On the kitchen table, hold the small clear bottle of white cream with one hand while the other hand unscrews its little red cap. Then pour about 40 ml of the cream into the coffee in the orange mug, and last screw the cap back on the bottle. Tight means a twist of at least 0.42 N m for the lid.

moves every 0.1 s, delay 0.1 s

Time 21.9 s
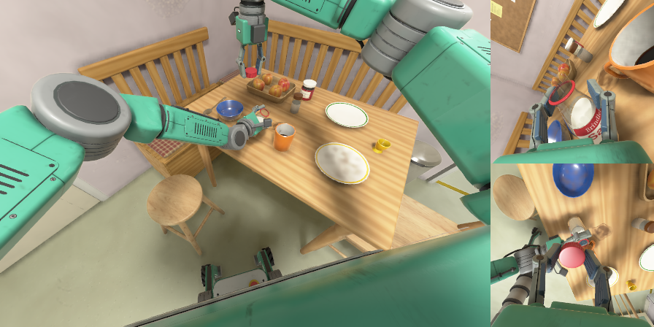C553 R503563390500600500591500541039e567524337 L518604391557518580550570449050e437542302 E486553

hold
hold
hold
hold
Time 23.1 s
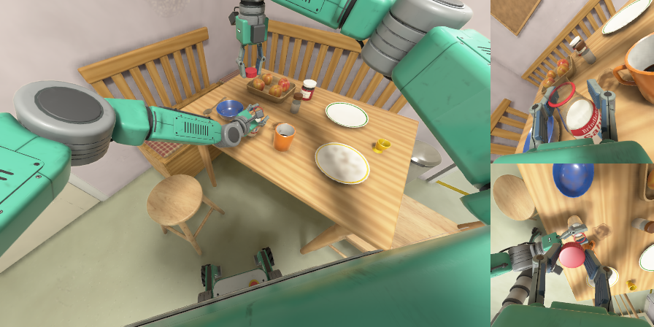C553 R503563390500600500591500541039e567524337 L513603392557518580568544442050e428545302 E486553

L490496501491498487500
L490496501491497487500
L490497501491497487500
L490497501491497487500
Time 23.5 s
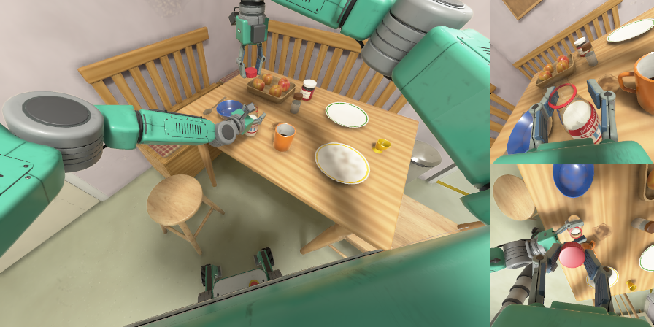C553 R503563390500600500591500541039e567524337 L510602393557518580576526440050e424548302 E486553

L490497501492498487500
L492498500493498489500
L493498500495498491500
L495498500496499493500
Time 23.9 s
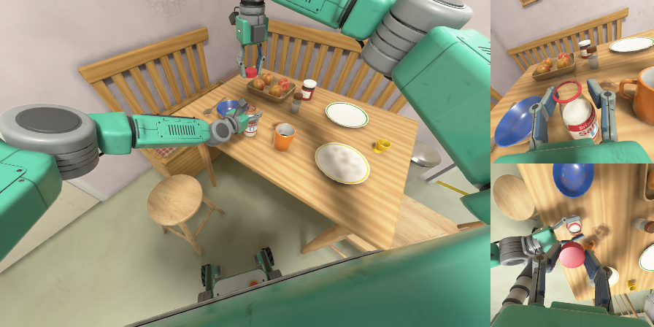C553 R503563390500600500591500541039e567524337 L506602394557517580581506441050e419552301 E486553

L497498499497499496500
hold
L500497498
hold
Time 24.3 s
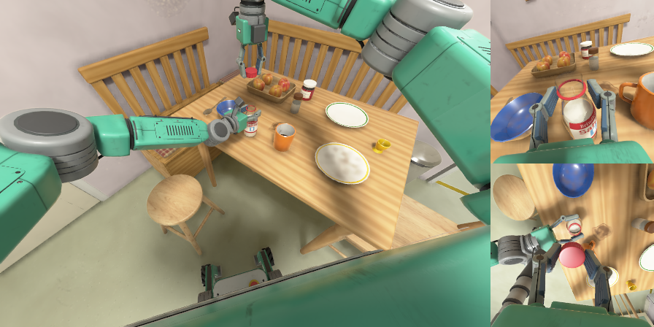C553 R503563390500600500591500541039e567524337 L505602394557518580581500442050e417553300 E486553

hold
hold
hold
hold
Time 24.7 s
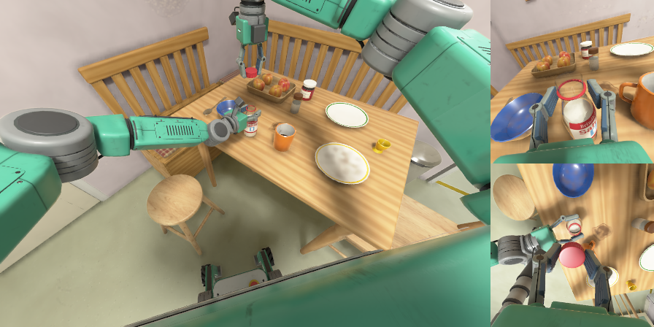C553 R503563390500600500591500541039e567524337 L505602394557518580581500442050e417553300 E486553

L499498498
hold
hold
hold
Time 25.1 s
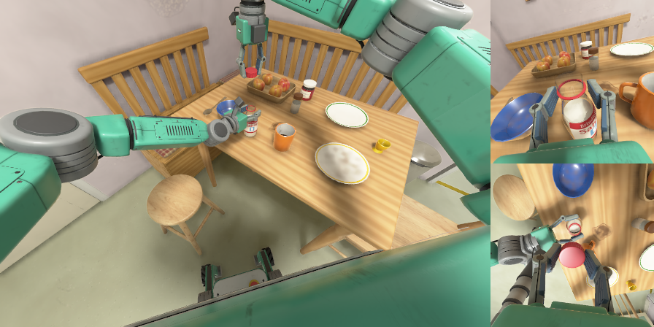C553 R503563390500600500591500541039e568524337 L505602394557518580581500442050e417553300 E486553

L499498499500500500530
L499499499
L499500498
L500501498
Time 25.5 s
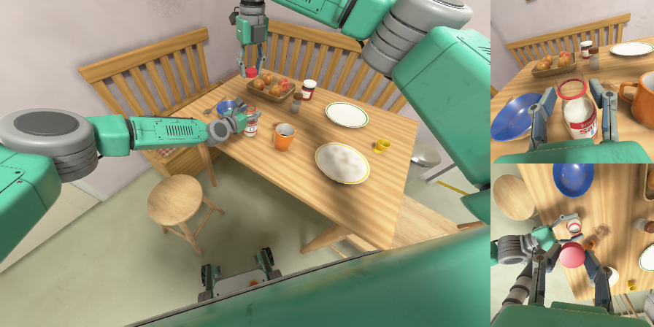C553 R503563390500600500591500541039e567524337 L505602394557518580581500442066e417553300 E486553

L500504498
L499509498e504511498
L499515497e505516497
L499519498e507521496
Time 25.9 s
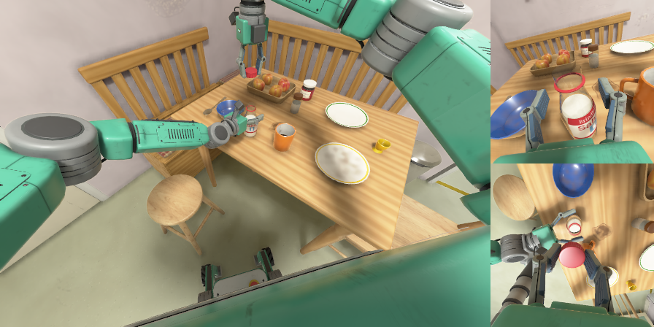C553 R503563390500600500591500541039e567524337 L505607394557518580581500442080e418557300 E486553

L499520497e506522495
L498518498e506520495
L499513498e506516496
L499508498e506511497
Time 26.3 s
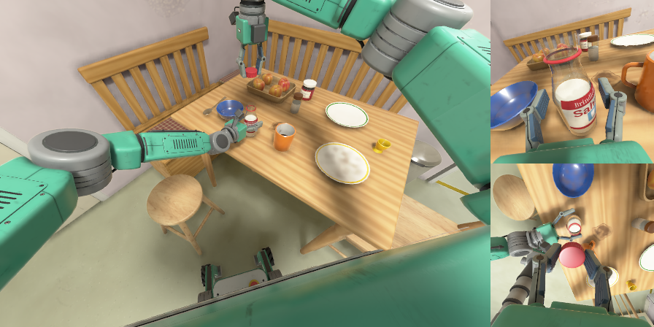C553 R503563390500600500591500541039e567524337 L505614394557518580581500442080e419563298 E486553

L499503498
hold
hold
hold
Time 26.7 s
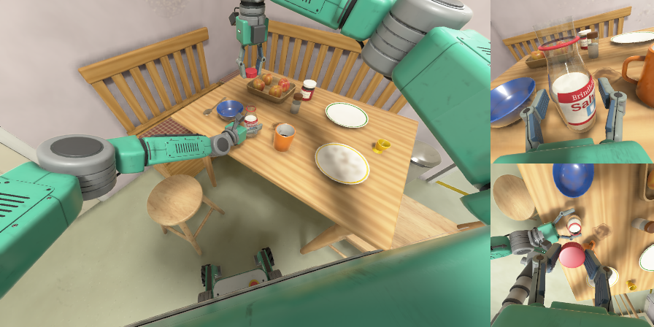C553 R503563390500600500591500541039e568524337 L505616394557518580581500442080e420565298 E486553

L500497498501500500470
hold
hold
hold
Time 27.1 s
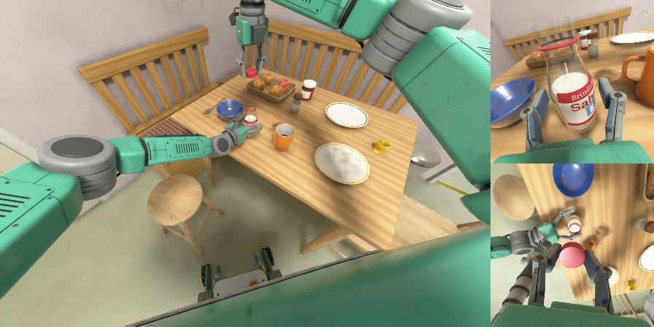C553 R503563390500600500591500541039e568524337 L505616393557517580581500442080e420566298 E486553

hold
hold
hold
hold
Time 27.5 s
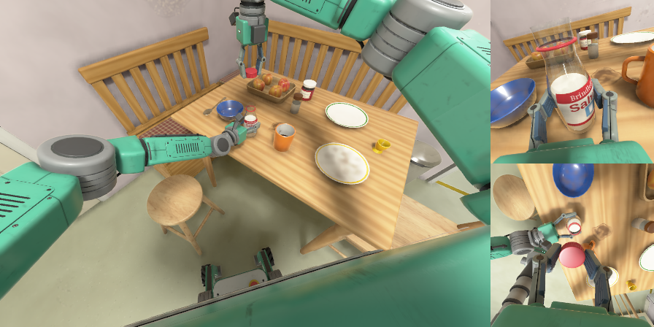C553 R503563390500600500591500541039e567524337 L505616393557517580581500442056e420566298 E486553

L499498498500500500492
hold
hold
L500486498501501502500
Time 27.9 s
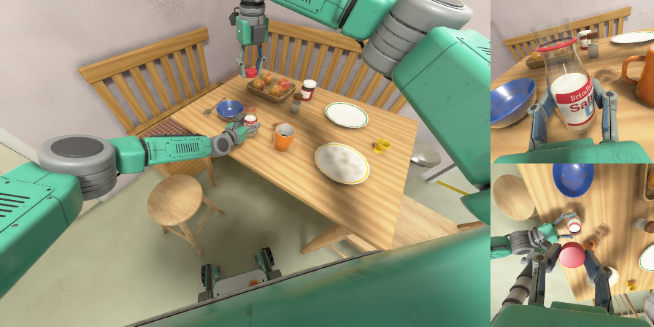C553 R503563390500600500591500541039e567524337 L505616393557517580581500442056e420565298 E486553

L502476497503501504500
L506472497506502508500
L509480495508503511500
L511485495510503514500
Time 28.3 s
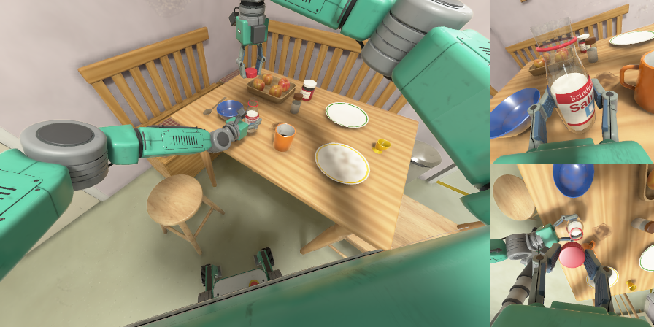C553 R503563390500600500591500541039e568524337 L507609393557518580580510440056e420559299 E486553

L511489495511503515500
L511491495511503515500
L511493495511503514500
L511494495511503514500
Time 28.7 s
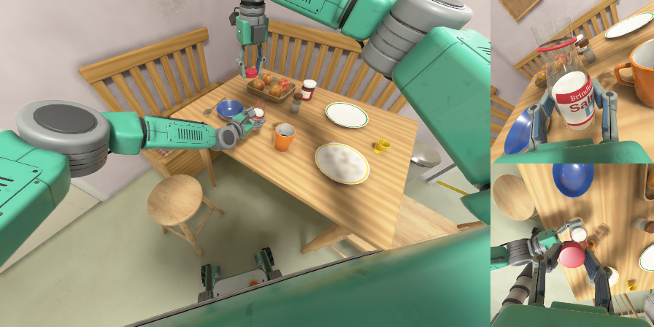C553 R503563390500600500591500541039e567524337 L512606391557517580571538441056e426550302 E486553

L511494495511503515500
L509495496511503515500
L509495496511504515500
L508496496510503515500
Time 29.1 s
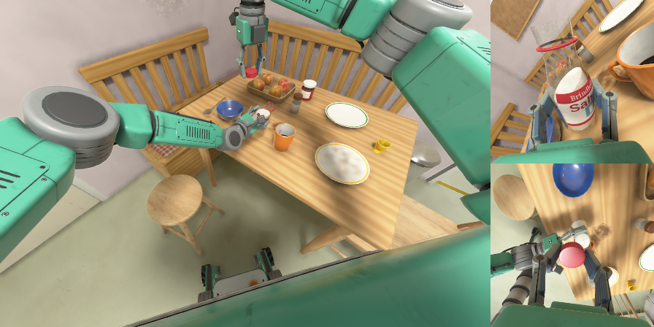C553 R503563390500600500591500541039e567524337 L515605390557517580560558445056e430546302 E486553

L507495496510503515500
L506496497511503515500
L505497498511503514500e507503499
L504498498510503513500e502510500
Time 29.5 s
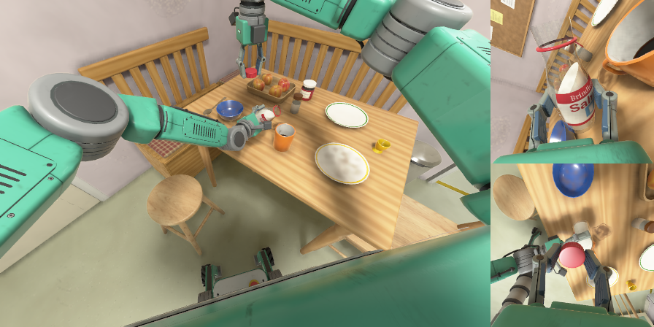C553 R503563390500600500591500541039e567524337 L519604390557517580543577453056e436542302 E486553

L501498499509503512500e499510500
L499498499507503510500
L500498498505502507500
L500498498503501504500
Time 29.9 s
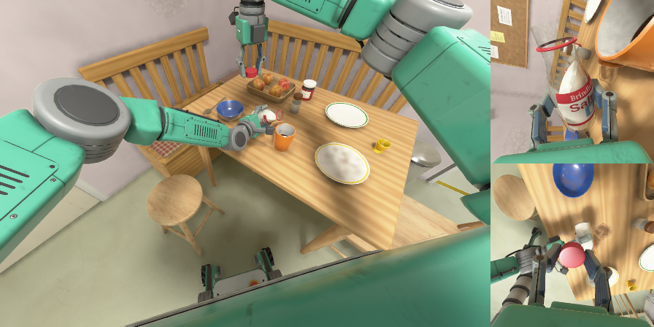C553 R503563390500600500591500541039e567524337 L519605390558517580528587460056e436543302 E486553

hold
L499497499
hold
hold
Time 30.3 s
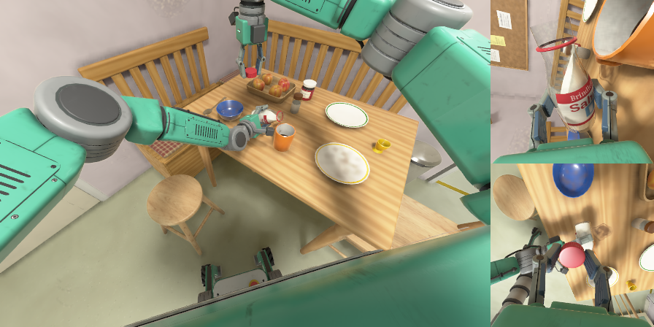C553 R503563390500600500591500541039e567524337 L520605390558517580526589462056e437543302 E486553

hold
hold
L499496500505501506500e499507500
L499495501510502513500e500504499
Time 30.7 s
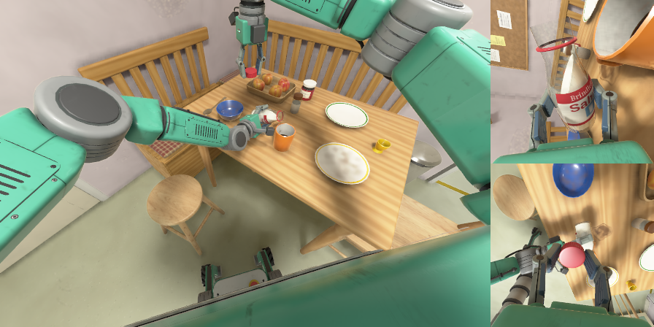C553 R503563390500600500591500541039e567524337 L520604390558517580525589462056e437542302 E486553

L498495501511503515500e501503500
L499493501510503513500e502502500
L499495500506502509500e501503500
L500495499503501504500
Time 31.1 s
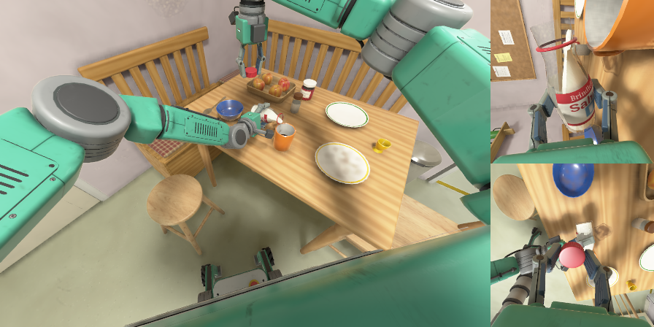C553 R503563390500600500591500541039e567524337 L519603391557517580506597475056e437543302 E486553

L500497498501501502500
L500498498501500501500
L499497498501500501500
L499497498501500501500
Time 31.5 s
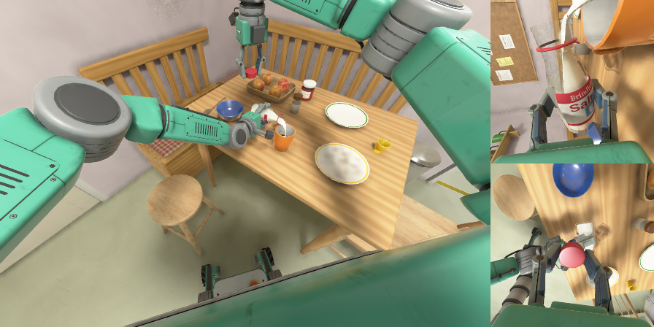C553 R503563390500600500591500541039e567524337 L520603391557518580503597477056e437542302 E486553

hold
L500497499501500501500
hold
L500496498501501501500
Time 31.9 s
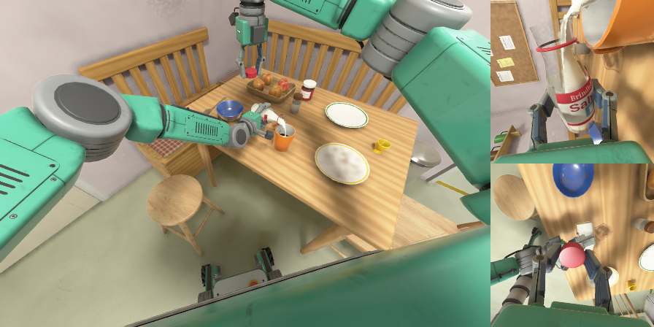C553 R503563390500600500591500541039e567524337 L520603391557518580501597478056e437542302 E486553

L499496498501501501500
L499497498501500501500
L499497498501500501500
L500497498501500501500
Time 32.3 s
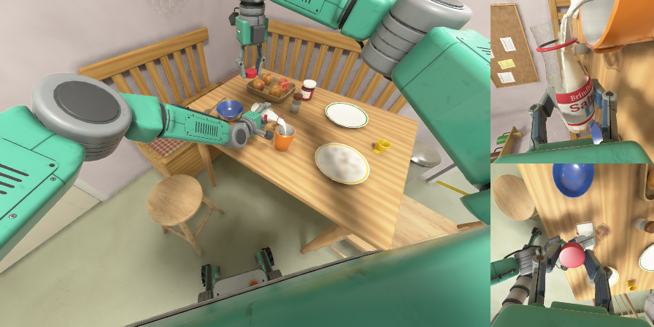C553 R503563390500600500591500541039e567524337 L520603391557518580500598479056e437542302 E486553

hold
hold
L499498498497499496500
L499500498494498491500
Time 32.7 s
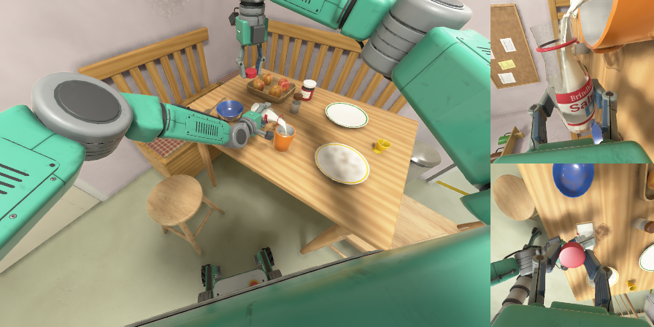C553 R503563390500600500591500541039e567524337 L520603391557518580501598478056e437542302 E486553

L498502497491497487500
L498503496491497486500
L499501495491498487500
L500500495493498489500
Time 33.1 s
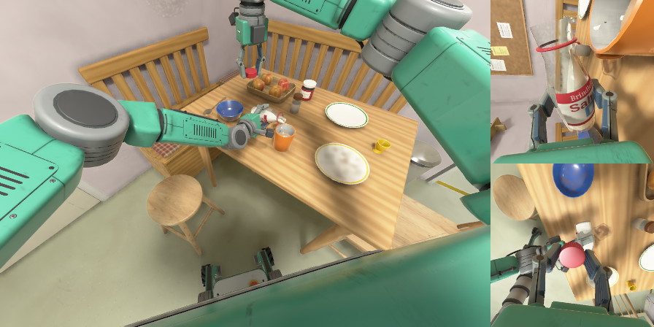C553 R503563390500600500591500541039e567524337 L520605390557517580517593467056e435545302 E486553

L500497497495498492500
L500498497496499494500
hold
hold
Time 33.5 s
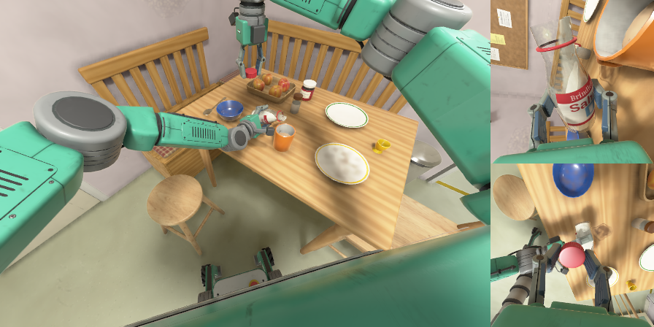C553 R503563390500600500591500541039e567524337 L520605390558517580528588461056e433548302 E486553

hold
hold
hold
L499497498498499496500
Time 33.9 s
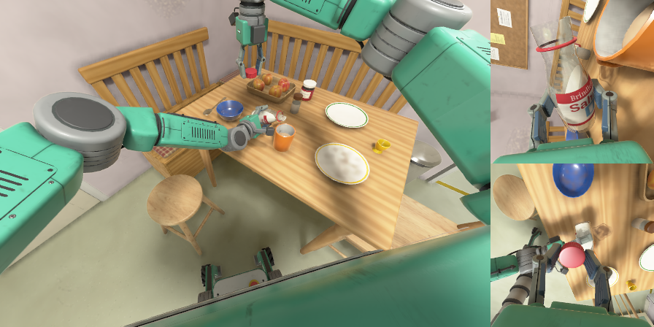C553 R503563390500600500591500541039e567524337 L520605390558517580528588461056e432548302 E486553

L498496498495498492500
L497496498492497489500
L496496498491497487500
L495498498490497485500
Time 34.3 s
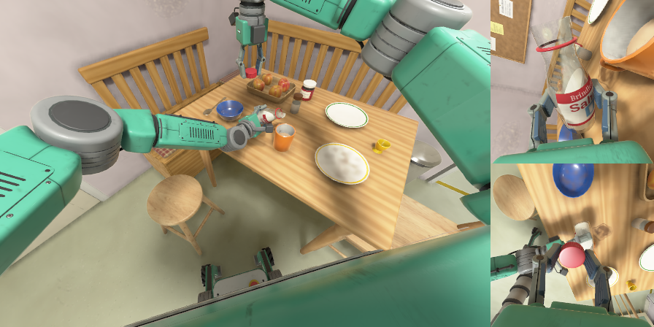C553 R503563390500600500591500541039e567524337 L519604390557517580539580455056e431549302 E486553

L492499499489497485500
L491499501489497484500
L490499501489497484500
L490499501489497484500
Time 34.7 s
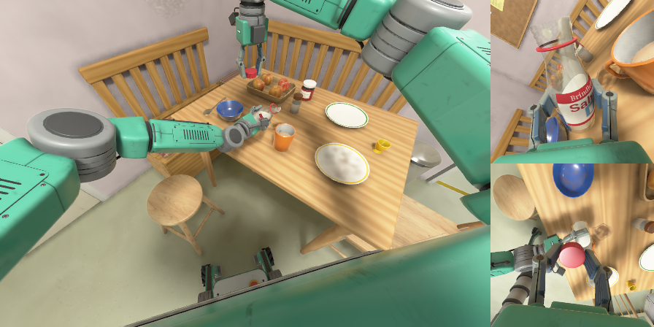C553 R503563390500600500591500541039e567524337 L516605390557517580559559445056e425556300 E486553

L489499501489497484500
L489500501489497485500
L487500502490496485500
L487501502490496484500
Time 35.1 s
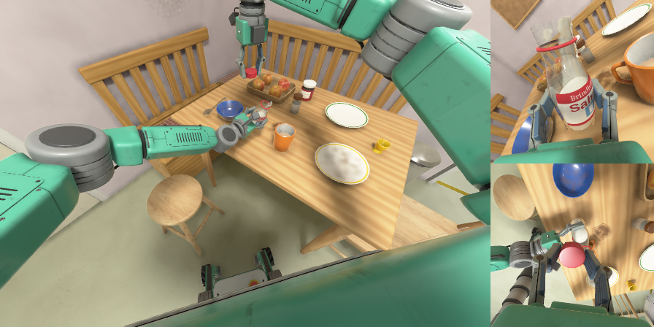C553 R503563390500600500591500541039e567524337 L511606392557518580572536440056e420562299 E486553

L487503502489497484500
L488505502489497484500
L488508502490497485500
L490513500492497488500
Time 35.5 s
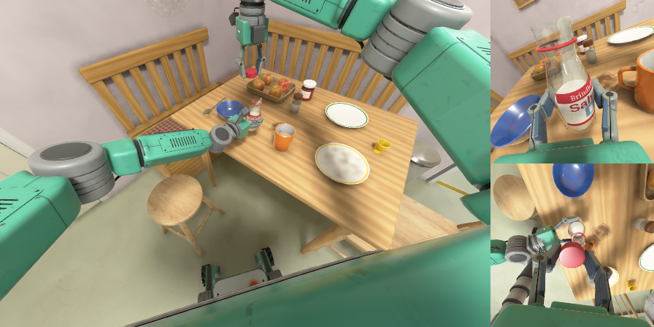C553 R503563390500600500591500541039e567524337 L507609393558517580579512440056e417568296 E486553

L493515500495498492500
L497514499497499496500e507518493
L499510498
L500504498
